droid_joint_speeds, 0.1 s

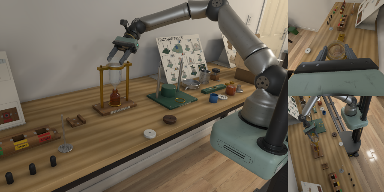R joints 12 50 49 77 22 62 83, 566 342 1084, -28 77 -58, 94 34 0, 57. Torso joints 541. Camera -243 859 1353, 69 -59 -42, -63 -77 6

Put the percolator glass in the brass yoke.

[0.00, 0.00, 0.00, 0.00, 0.00, 0.00, 0.00, 0.34, 0.000]
